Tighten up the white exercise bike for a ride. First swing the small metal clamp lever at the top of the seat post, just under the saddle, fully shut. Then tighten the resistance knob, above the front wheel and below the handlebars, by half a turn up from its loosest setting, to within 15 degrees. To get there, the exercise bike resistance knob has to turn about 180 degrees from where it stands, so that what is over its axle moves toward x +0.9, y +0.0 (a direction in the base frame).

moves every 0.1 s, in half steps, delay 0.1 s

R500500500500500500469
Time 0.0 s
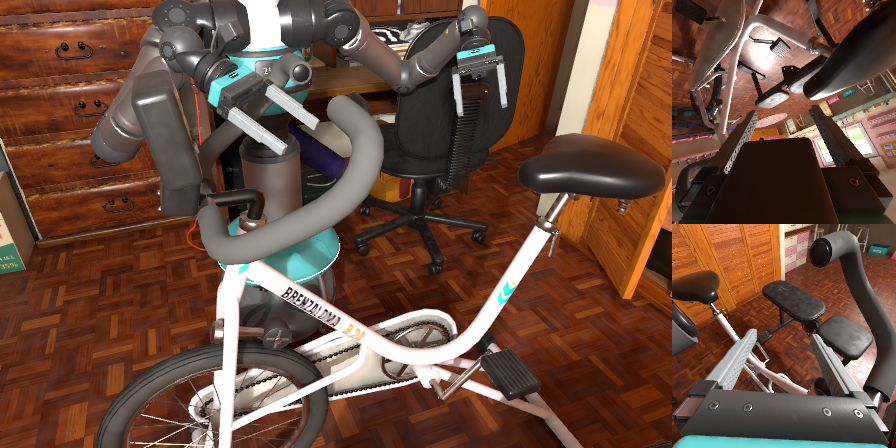C532 R485574420579546460450511414080e392592465 L577590498498562421592471475080e546596586

R493504508503502503500 L502508494503502497500
R480510518506502507500 L505522487508504490500
R461512530510504512500 L510540478513506483500
R443516543517508517500 L514556469519508477500
R431512549521510518500 L518564464522510474500
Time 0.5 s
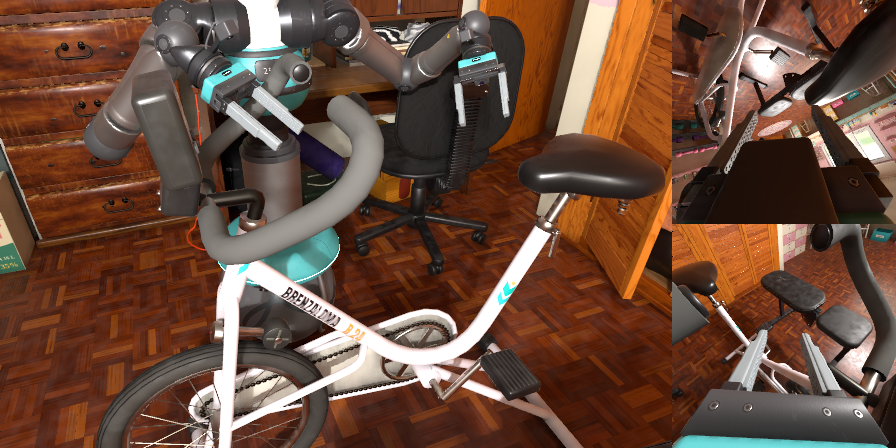C532 R477577427573555461446513417049e386589466 L580598493502569428588464468080e549593585

R425508547524508515500 L518564464524510475500
R421500541524508511500 L517562466524508475500
R419496534525510507500 L517562466524508475500
R416496524526510503500 L516560470524510475500
R416498513526508499500e448488536 L515558471524510475500
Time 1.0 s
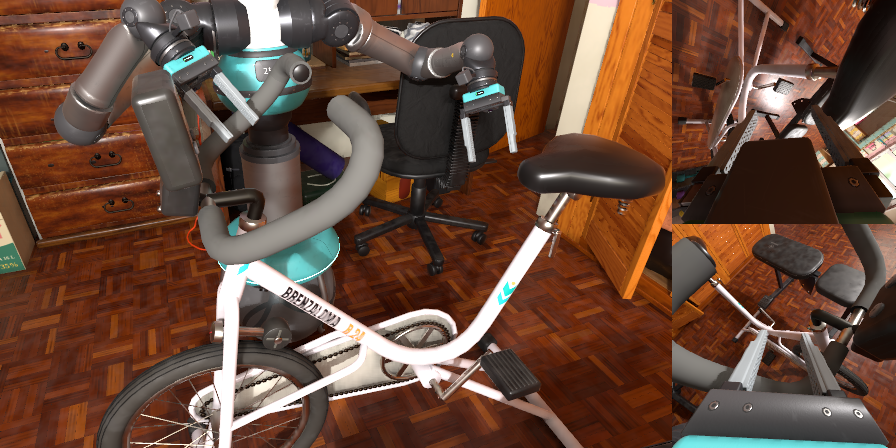C532 R455577436565570469437525427049e372583471 L584615484514582445574454451080e558583580

R416504503526508495500e451500546 L512554473524510475500
R419512493527510491500e456508550 L512552474522510474500
R425522485526510488500e467516548 L512548479521512474500
R431530479525510486500 L513546481519512471500
R438538472523512485500 L510542478518512470500
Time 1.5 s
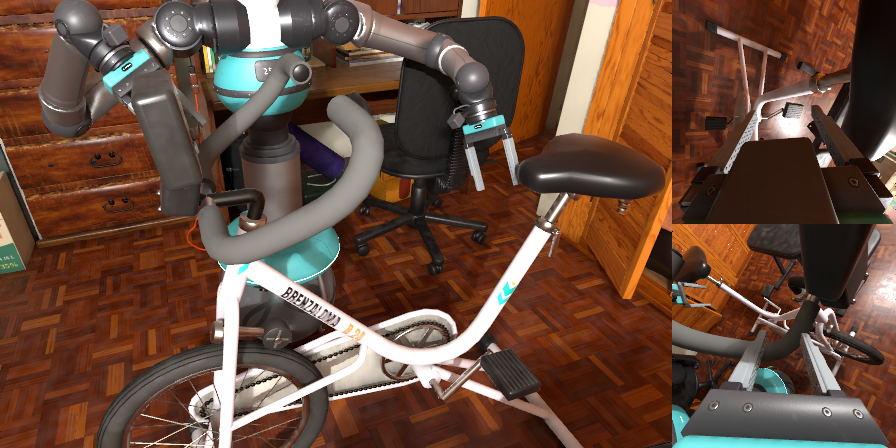C532 R434581434569569479435548441049e362586483 L589629478531587461556450434080e565577568

R445546471521514484500 L509540476516512470500
R454554470521514484500 L509536476516514470500
R461560468520516486500 L508532478514512469500
R471566468518518485500 L507530475512512468500
R480572469516520487500 L507528475511510466500
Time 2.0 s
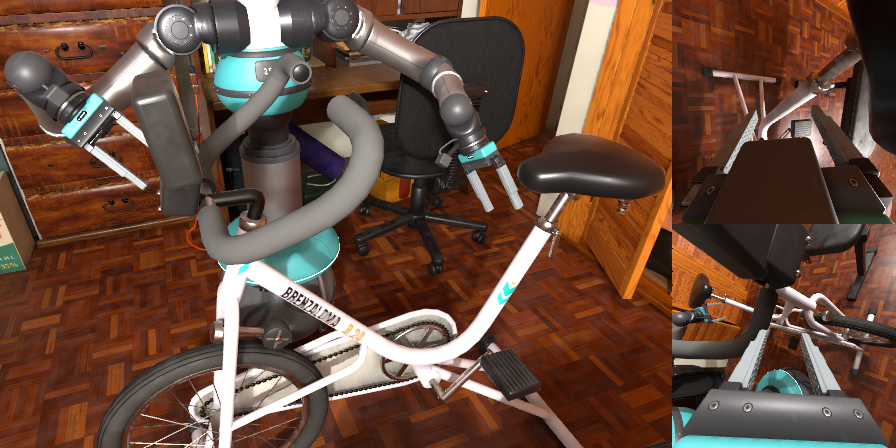C532 R422594426576563482436565459049e362593490 L591638472549581469535448422080e562586559

R488566476513518488500 L503520474509510469500e492514463
R494550483509514493500 L501514479508506478500e513478464
R499542487508510495500 L502510484506504483500e525454462
R500540487508510495500 L503512486506504485500e524448460
R500542487507512494500 L504514489508504484500e518450451
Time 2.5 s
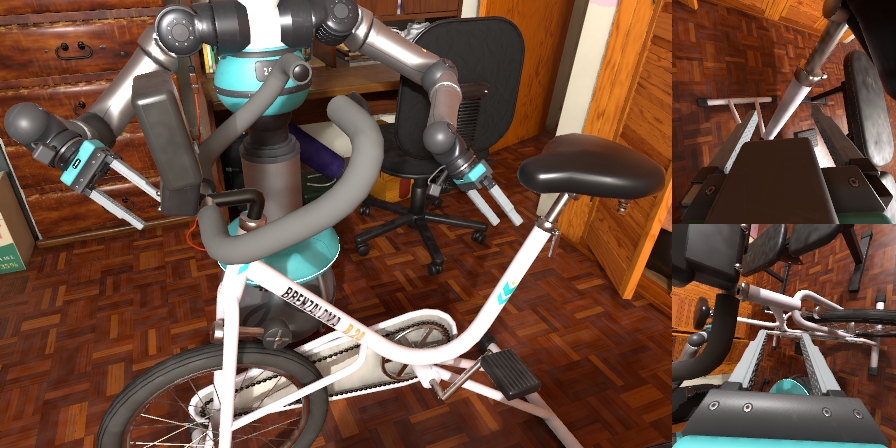C532 R420611421579558478438575477049e366601496 L592643466566569471517449416080e564583547

R503544486507512494500 L506512489511502483500e511454442
R506546485507512494500 L507510486511502483500e502466439
R506552483507514492500 L511508483512502479500e493480440
R511564483510516491500 L511510476518502475500e480498433
R514576480511520489500e536534511 L512508468522500474500e469510424
